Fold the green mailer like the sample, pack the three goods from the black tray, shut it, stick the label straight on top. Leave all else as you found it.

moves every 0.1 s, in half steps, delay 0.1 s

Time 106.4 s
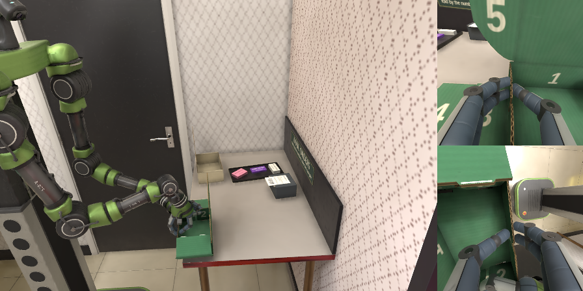C527 R443724482476597500403476495007t500490644i512513647m488514646e362671443 L462730518593537502503500400000t500508644i512494646m488495645e332673546

R509448480534534521500t500473501i500528499m500528499
R509452473545548531500t500471501i500528500m500528500
R507454470549552534500t500476500i500521500m500520500
R505456466548554536500m500511501
R504458465545554536500i500505500
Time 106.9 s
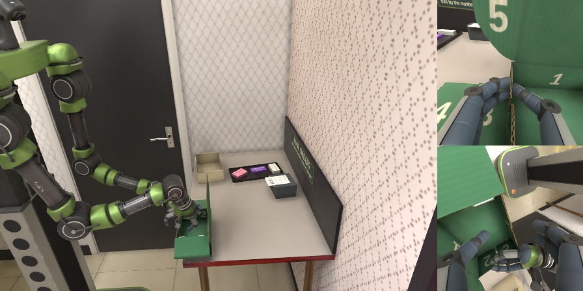C527 R446713479464586535411457513078t500453646i512547646m488548646e367670441 L462730518593537502502500400000t500508644i512494646m488494645e332673546

R505462462542556538500t500497500
R504466460540556539500
R503468458539556542500
R503470458538556543500
R503472458536558544500
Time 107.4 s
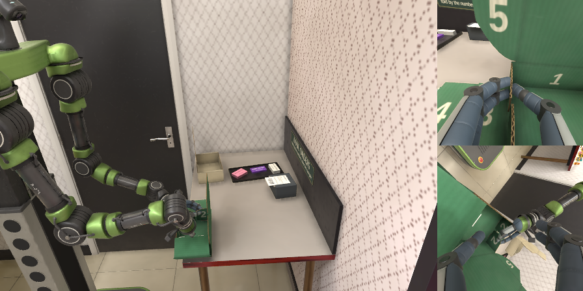C527 R447705471467557575438427528085t500448645i512550646m488550647e369670435 L462730518593537502502500400000t500508644i512494646m488494645e332673546

R502476457534556545500
R502478457532556546500
R501480455532556546500
R499484456532556549500
R498486459532554549500
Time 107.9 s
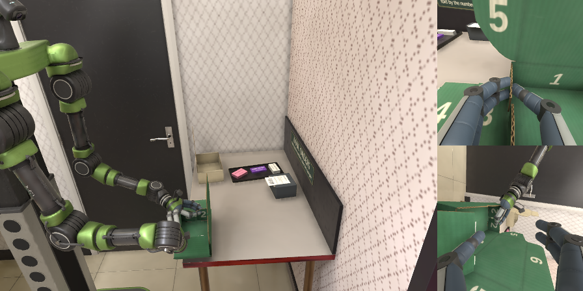C527 R448699462491526596481405524085t500448645i512550646m488550647e366670430 L462730518593537502502500400000t500508644i512494646m488494645e332673546

R499488461530552550500
R499490461529552552500
R499492461529552552500
R499496463530550554500
R500498465530550554500
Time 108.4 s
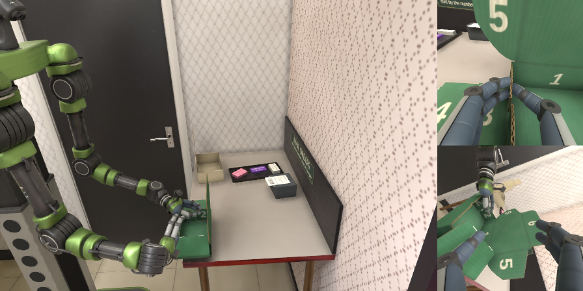C527 R449696453526507596526403500085t500448645i512550646m488550647e359672428 L462730518593537502502500400000t500508644i512494646m488494645e332673546

R501500467532548556500
R500504469532546556500
R500506472533546557500
R500510477533544557500
R501512478534542559500
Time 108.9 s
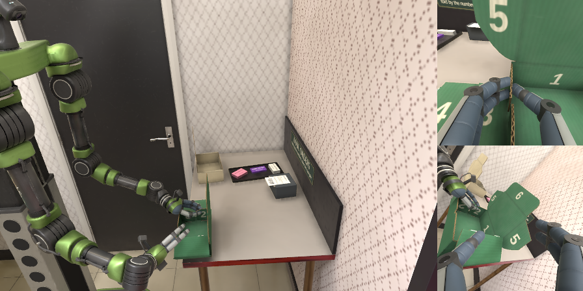C527 R451697445557503582557427463085t500448645i512550646m488550647e352673430 L462730518593537502502500400000t500508644i512494646m488494645e332673546

R502516485535540561500
R502520487536540560500
R502524492536538560500
R502526496539536560500
R503530501539534560500
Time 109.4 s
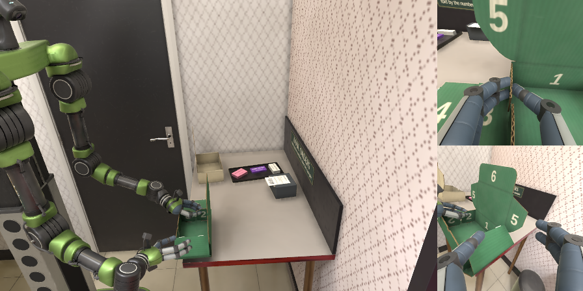C527 R452702442576515563564471429085t500448645i512550646m488550647e346673433 L462730518593537502502500400000t500508644i512494646m488494645e332673546

R503532505542532561500
R503536512544530560500
R504540518545528559500
R504546526545526559500
R504550530548524560500
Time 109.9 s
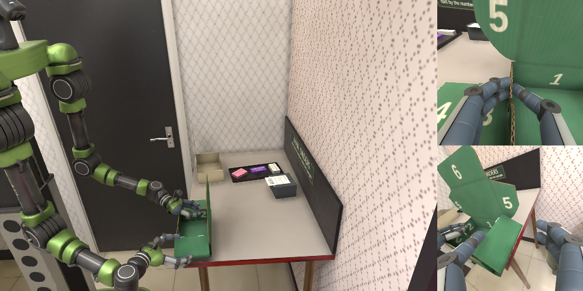C527 R453710444579533552546525415085t500448645i512550646m488550647e342673434 L462730518593537502502500400000t500508644i512494646m488494645e332673546

R504554537550522559500
R505556544550520556500
R505552546547518551500
R504544545539514542500
R502520541521508527500 Lt500478487i500521488
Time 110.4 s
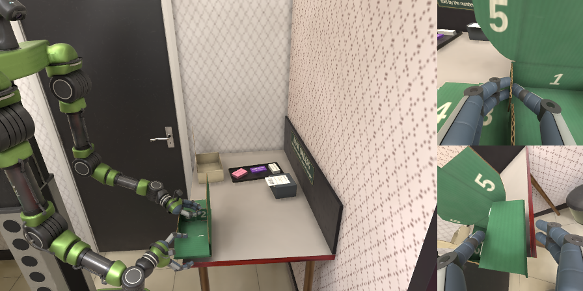C527 R455722452570546555512569428085t500448645i512550646m488550647e343673434 L462730518593537502502500400000t500508644i512494646m488494645e332673546

R503496540503504512500
R509482539485502502500
R515482540473500498500
R520484541467500496500
R523488542467500496500
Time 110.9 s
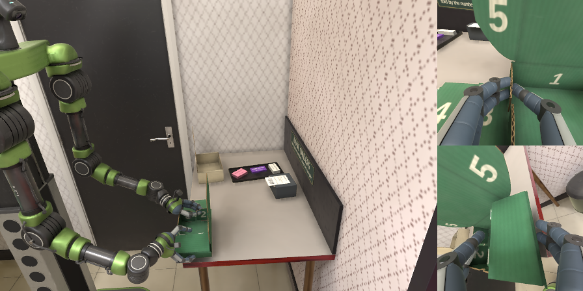C527 R457722461567554551505566425086t500448645i512550646m488551647e341673434 L462730518593537502502500400000t500508644i512494646m488494645e332673546

R523490542467500496500
R521492539470500497500
R512494528479500496500
Rm500497499
R500498504497500499500
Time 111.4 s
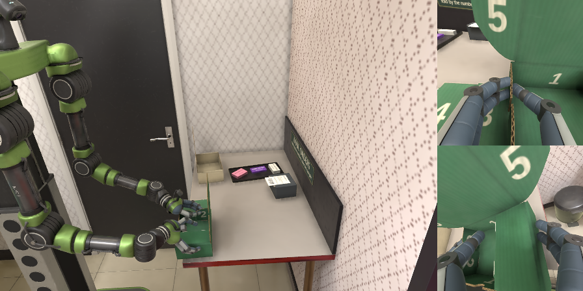C527 R462721469568562538506548412086t500448645i512550646m488552647e341673434 L462730518593537502502500400000t500508644i512494646m488495645e332673546

hold
Rm500497500
Rt500504500i500495500
R499502498497500499500t500512500i500488500m500498501
R501506497493500500500t500512500i500488500
R502510496490500499500t500512500i500488500
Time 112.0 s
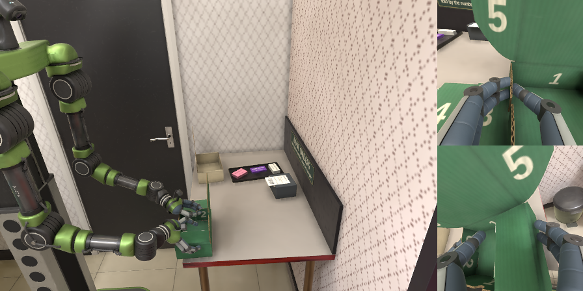C527 R462721469568562538506547412080t500452645i512546646m488552646e341673434 L462730518593537502502500400000t500508644i512494646m488494645e332673546

R502510496487500498500t500501500i500499500m500496500
R502510496487500498500t500507499i500494500m500489500
R501510497488500500500t500517496i500487498m500481499
R501510497490502499500t500525494i500480497m500477498
R502510496490502499500t500519495i500484497
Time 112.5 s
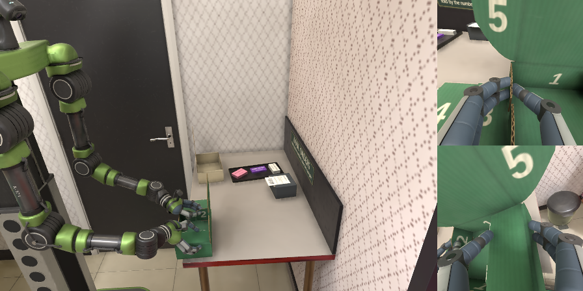C527 R463724468569565532506539408055t500467645i512536646m488542646e342673434 L462730518593537502502500400000t500508644i512494646m488494645e332673546

R501510497490500499500t500489503i500504501m500497500
R501510497488500500500t500480505i500508502m500500501
R502510499488500500500t500477505i500510502 L499498498
R503510498488500500500t500492502i500504501
R507510496487500498500t500501500i500500499
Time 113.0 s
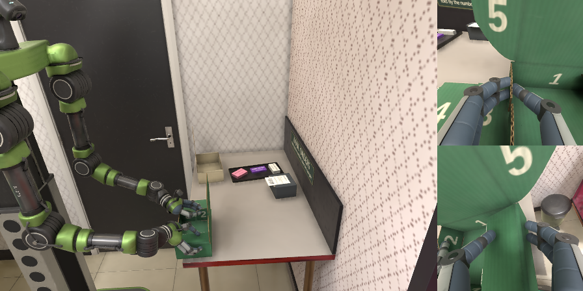C527 R463726467569567526505531405053t500464646i512534647m488534647e342673434 L462730518593537502502500400000t500508644i512494646m488494645e332673546

R511512495486500499500t500502499i500498499m500498500
R517514497483502499500t500506498i500495499m500495499
R517512497485500498500t500502500i500500501m500500499
R511508498490500499500t500502500i500501500m500501500
hold
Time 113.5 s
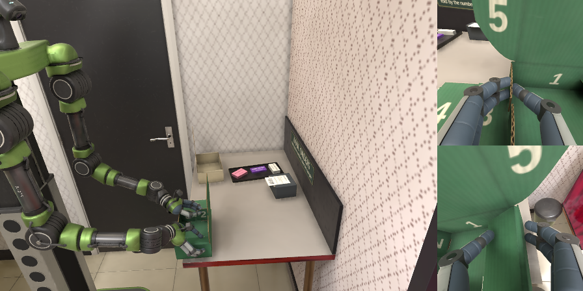C527 R466729466570569518505520402050t500465645i512532646m488531646e345673434 L462730518593537502502500400000t500508644i512494646m488494645e332673546

Ri500501500
R500500500m500501500
hold
R500500500497500499500i500496500m500496500
R497502499490502499500i500495500m500495500
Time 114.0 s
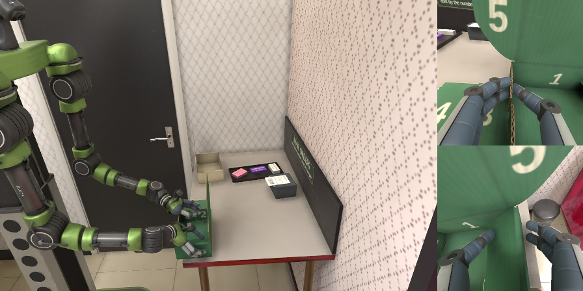C527 R467730466570569517506518402052t500465645i512534647m488534647e346673434 L462730518593537502502500400000t500508644i512494646m488494645e332673546

R498502501480502498500t500500501i500495500m500495500
R497504502474502499500t500499500i500495500m500495500
R498504501471502499500t500499500i500495500m500495500
R497506499471502499500t500500499i500495500m500495500
R497506499473500498500i500495500m500495500
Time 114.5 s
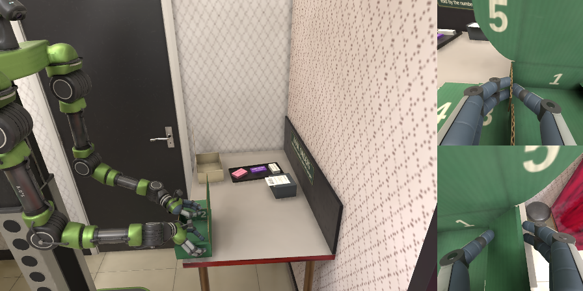C527 R467731466570571506504504400047t500464646i512528647m488527647e345673434 L462730518593537502502500400000t500508644i512494646m488494645e332673546

R498506501473500498500i500495500m500495500
R498506501471500499500i500499500m500495500
R498506501471500499500m500495500
R499506498471500499500t500506500i500495499m500496499
R498506497474500499500t500517497i500485496m500489496
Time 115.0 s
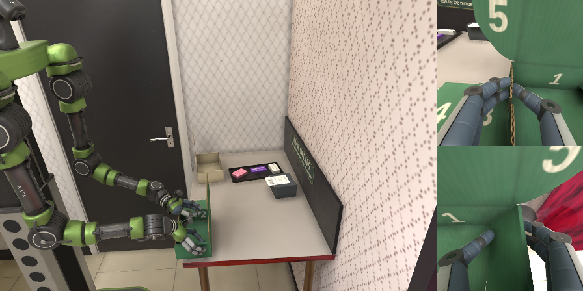C527 R467732465571569491504482402042t500464645i512525647m488521647e345673434 L462730518593537502502500400000t500508644i512494646m488494645e332673546

R498508497477500500500t500527492i500478492m500483493
R499512494484500500500t500525491i500477491m500482492
R498514492490500499500t500520492i500475490m500480492
R495512496496500500500t500511497i500476491m500482494
R495508499i500478491
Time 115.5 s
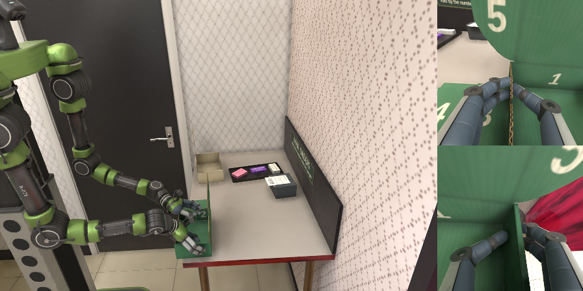C527 R468734464572566480504467406005t500489638i512513644m488508642e347673435 L461730518593537502502500400000t500508644i512494646m488495645e332673546

Rt500509498i500478491m500485495
Rt500510497i500477490m500484494
hold
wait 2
R496510500514498496500t500508497i500482492m500486493
R495510499530496491500t500504500i500485494m500490495
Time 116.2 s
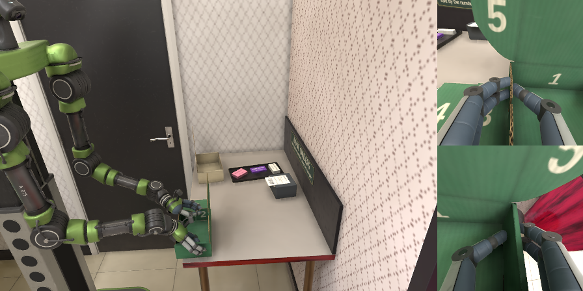C527 R467733463572566479503466406004t500488640i512511645m488506644e347673435 L461730518593537502502500400000t500508644i512494646m488495645e332673546

R493510497541494487500t500501501i500487495m500493497
R493508497542494484500t500499502i500486495
R496506498530496489500t500499501i500488495m500493497
Rt500499501i500490496m500494498
Ri500492497m500495498
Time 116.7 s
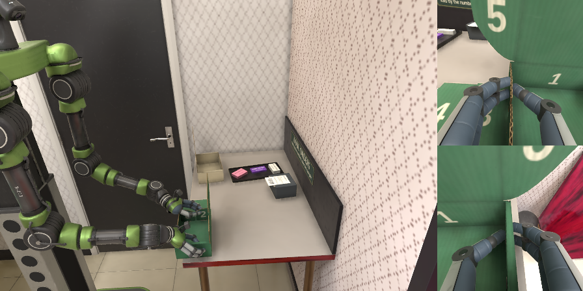C527 R467734463578562497505490401006t500485643i512508645m488507644e343673434 L461730518593537502502500400000t500508644i512494646m488495645e332673546

R498502504502500499500i500494497
Rt500500499m500496499
hold
hold
Rt500503500i500492497m500493498
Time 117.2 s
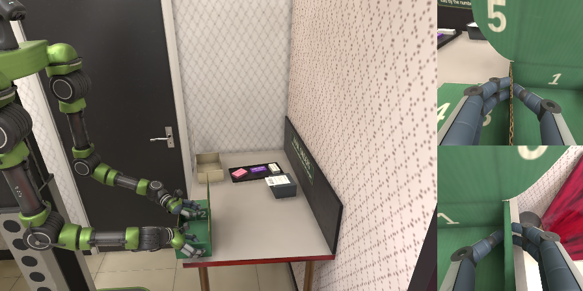C527 R467734463579561499505492400008t500483643i512508645m488507645e342673434 L461730518593537502502500400000t500508644i512494646m488495645e332673546

hold
Rm500494498
R497502502497500499500m500494498
R498506501495500499500
R498512501
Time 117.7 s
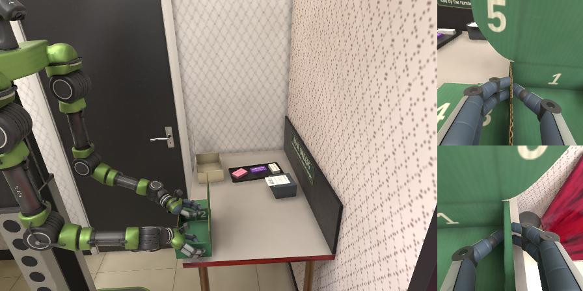C527 R467734463579561498504492400006t500484643i512508645m488506645e342673434 L461730518593537502502500400000t500508644i512494646m488495645e332673546

R498518501
R497524502
R497528502
R498534501t500504499i500495499
R498538501t500504498m500495498
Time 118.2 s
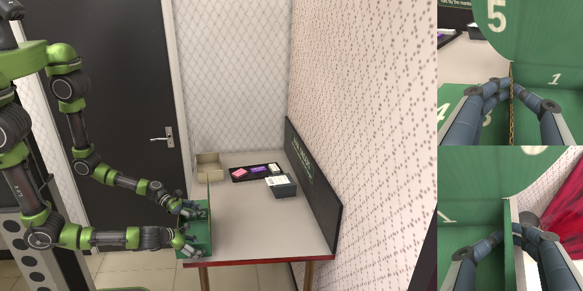C527 R467735463578562497505490401006t500484644i512507645m488506645e343673434 L461730518593537502502500400000t500508644i512494646m488495645e332673546

Rt500505498i500494498m500494498
hold
R499534503i500494498
hold
hold
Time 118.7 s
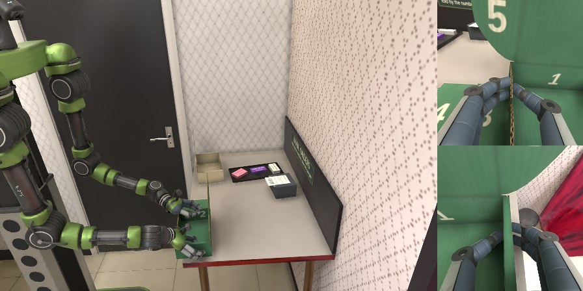C527 R467736462576565497505489401006t500484643i512507645m488505645e345673434 L461730518593537502502500400000t500508644i512494646m488495645e332673546

R499526503t500504499i500495499m500496499
R499522503t500501500i500498500m500499500 Lt500478488i500522488
R499516503t500499500i500501500m500501500
R499508503t500498500i500502500m500502500
R502500503501498486500t500497500i500504500m500503500
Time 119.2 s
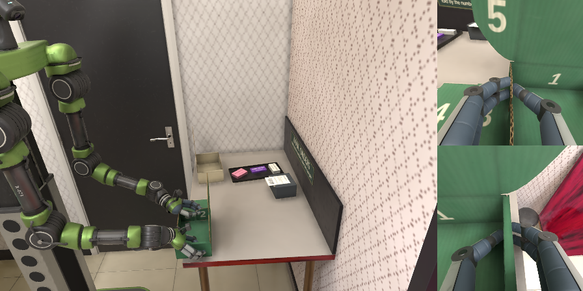C527 R467736462575566497505490401007t500483644i512508646m488506646e344673434 L461730518593537502502500400000t500508644i512494646m488495645e332673546

R501492502t500496500i500504500m500504500
R501484502t500493501i500513500m500515500
R500478500t500494501
R498482501t500494502m500511501
Rt500496501
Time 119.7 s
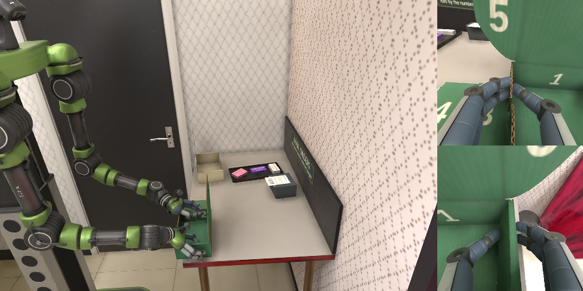C527 R467734463578563498505490401026t500475645i512518646m488517646e343673434 L462730518593537502502500400000t500508644i512495646m488495645e332673546

hold
Rt500499500m500501500
Rm500501500
hold
R500500500498500501500i500497500m500496500
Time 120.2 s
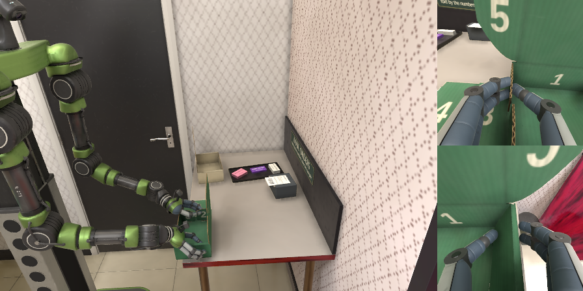C527 R467733463579561497505490401035t500471646i512522646m488523646e342673434 L462730518593537502502500400000t500508644i512495646m488495645e332673546

R503502501490502503500i500496501
R505504501482504509500m500495500
R507504503476504510500t500501500i500496500m500495500
R507504503472504512500i500494500m500495500
R505504501474506511500i500494500m500495500
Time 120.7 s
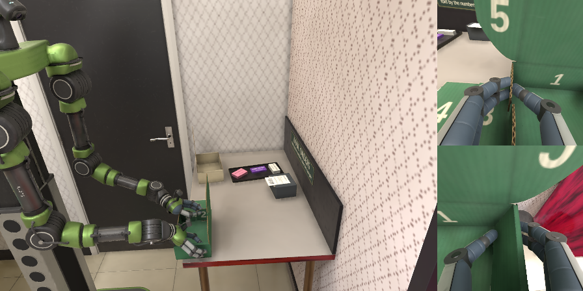C527 R468734463576564489504479402030t500470646i512518647m488517646e344673434 L462730518593537502502500400000t500508644i512495646m488495645e332673546

R506504499476506510500i500499500m500495500
R504502500484504508500m500495500
Rm500495500
Rm500495500
Rm500495500
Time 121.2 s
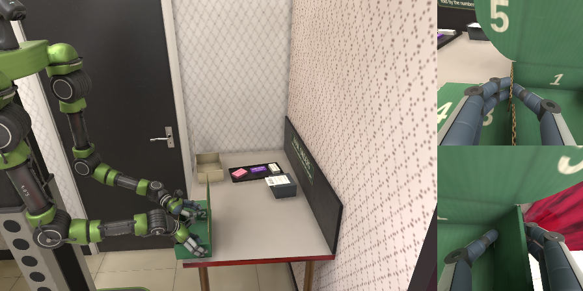C527 R469734463571567478503466406026t500471646i512516647m488510647e348673435 L462730518593537502502500400000t500508644i512495646m488495645e332673546

Rt500502500i500499500m500499500
Rt500512497i500491497m500492496
Rt500523492i500483493m500485492
Rt500528488i500478490m500479488
Rt500517493i500483492m500483491
Rt500512495i500483492m500482490
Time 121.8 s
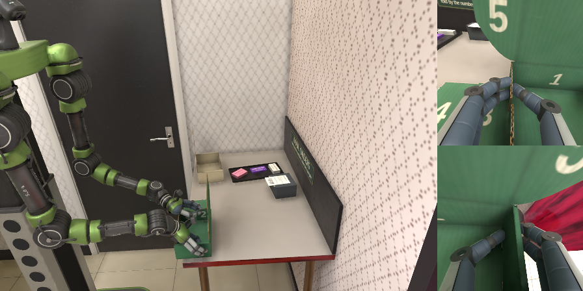C527 R469735462571567478503466406005t500485641i512510645m488504644e349673435 L462730518593537502502500400000t500508644i512494646m488495645e332673546

hold
R497498502503498498500i500483493m500483493
R497500502515498493500t500508498i500487496m500487495
R496500500528496488500t500505499i500489496m500489496
R493502497536494485500t500504500m500490495
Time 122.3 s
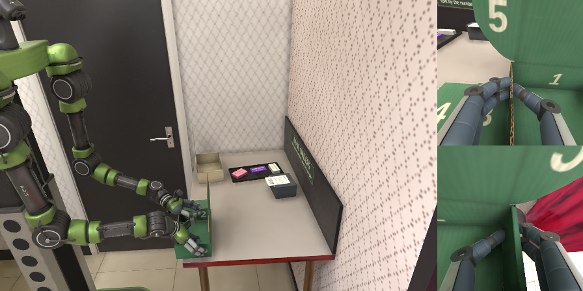C527 R469735462573566482503471404005t500484642i512508645m488503645e348673435 L462730518593537502502500400000t500508644i512494646m488495645e332673546

R492502495536494483500t500503499i500492496
R495500496525496487500t500503499i500494497
R497500499515500493500t500502499i500496498m500491495
R497500502505500497500i500497499m500492496
R497500502i500498499
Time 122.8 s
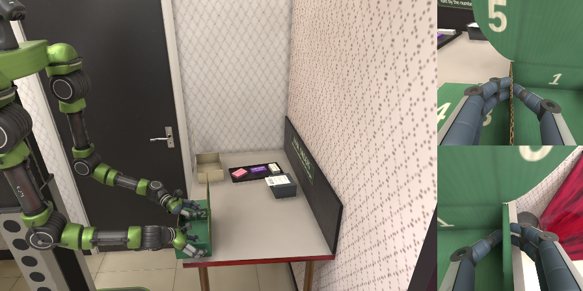C527 R469735462579562496503490401006t500482643i512506644m488503645e344673434 L461730518593537502502500400000t500508644i512494646m488495645e332673546

Rt500502500
hold
R498502501497498499500m500492497
R498502501495498499500t500504499i500497499m500491496
R499506503496498493500
R499510503498500489500
R498514501501500486500
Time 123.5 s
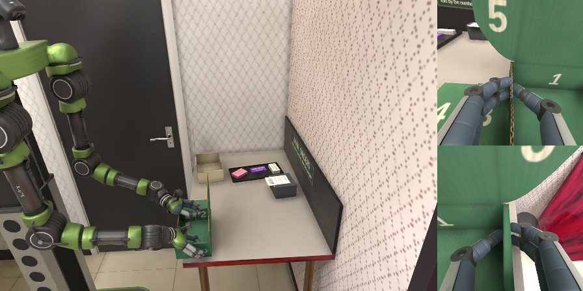C527 R469735462579561495504487401006t500482644i512506645m488503645e344673434 L462730518593537502502500400000t500508644i512494646m488495645e332673546

R498518501500500484500
R500522500500500481500t500505498m500494498
R501526502499500479500i500497499
R501532502500498477500
R499538503504502476500
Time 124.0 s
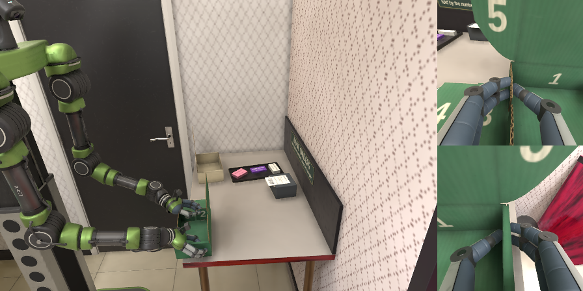C527 R469734462583556495504486401006t500482644i512506645m488503645e344673434 L461729518593536502502500400000t500508644i512494646m488495645e332673546

hold
R495548496m500493497
Rt500504499i500495498
hold
hold
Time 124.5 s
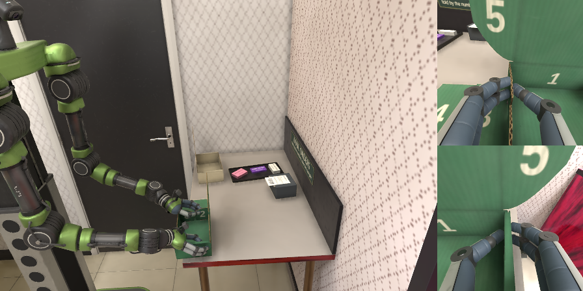C527 R470732463587549498506486401006t500483643i512507645m488504646e344673434 L461729518593536502502500400000t500509644i512494646m488495645e332673546

R492540495502508496500t500503500i500496499m500494498
R493528497502506496500t500501500i500499500m500498500
R496518498502504496500t500499500i500501500m500501500
R497508499504502495500t500498500i500502500m500503500
R497500502t500497500i500504500m500504500
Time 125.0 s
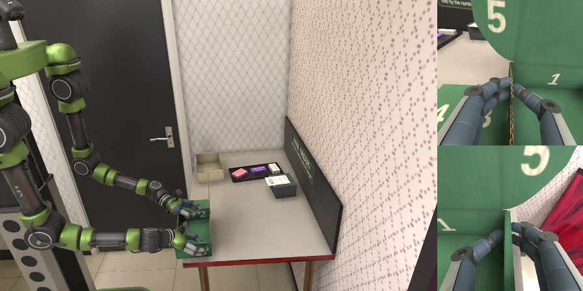C527 R470732462586551497506484401007t500482644i512508646m488504647e344673434 L461730518593537502502500400000t500509644i512494646m488495645e332673546

R500492504t500496500i500505500m500505500
R500488504500496488500t500492501i500512501m500515500
R499488503t500494501i500511501m500515500
R498492501t500497501i500509501
Rt500499501i500505500
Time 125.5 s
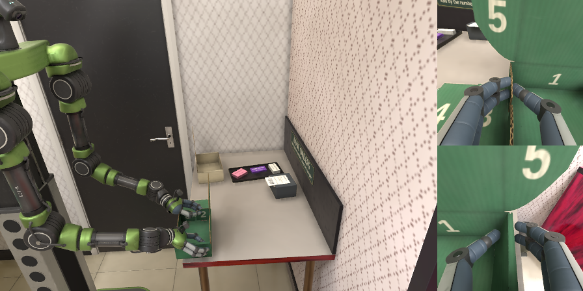C527 R471731463586550499506487401027t500474645i512518646m488517647e343673434 L462730518593537502502500400000t500509644i512494646m488495645e332673546

hold
hold
hold
Rt500501500
R498502501496502505500i500495500m500495500
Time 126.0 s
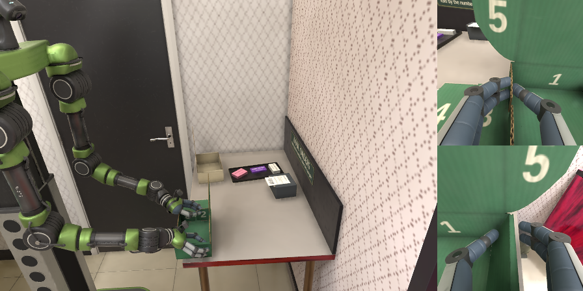C527 R471731463587549499506486401034t500472646i512523647m488523647e342673434 L462730518593537502502500400000t500509644i512494646m488495645e332673546

R498506504488504514500
R496510505481506523500m500495500
R496512505476508526500i500495500m500495500
R495512503474510527500i500495500m500495500
R495512503476510526500i500498500m500495500
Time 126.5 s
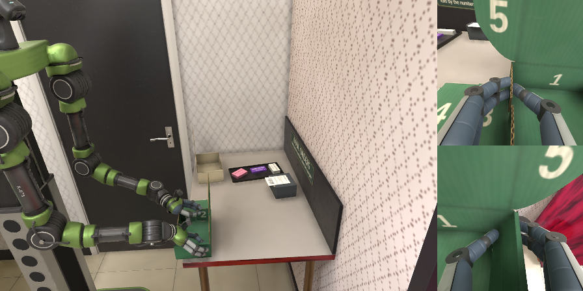C527 R470733463580560489505476403028t500472646i512518647m488516647e344673434 L462730518593537502502500400000t500509644i512495646m488495645e332673546

R494508501482508520500i500500499m500495500
Rm500495500 Li500522487m500518491
R497502499496502505500m500495500
Rt500501500i500499500m500499500
Rt500512496i500491497m500492496
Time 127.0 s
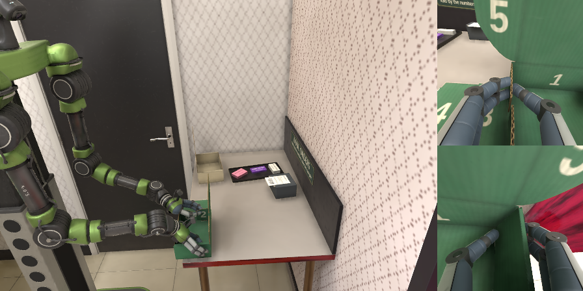C527 R469734463572566480504467406025t500473646i512518646m488511647e348673435 L462730518593537502502500400000t500509644i512495646m488495645e332673546

Rt500523491i500484494m500484492
Rt500528488i500478491m500479489
Rt500519491i500480491m500480489
Rt500513495i500479491m500479489
hold
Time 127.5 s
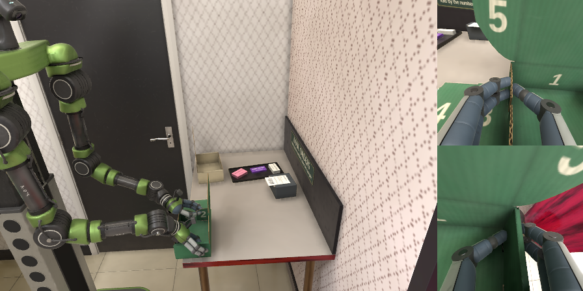C527 R469735463572566479504466406004t500488640i512512644m488506645e349673435 L462730518593537502502500400000t500509644i512494646m488495645e332673546

hold
hold
R495500503516498495500t500509497i500487494m500486493
R491500501530498489500t500504500i500491497m500490496
R489500497542498484500t500500502i500493498m500493497
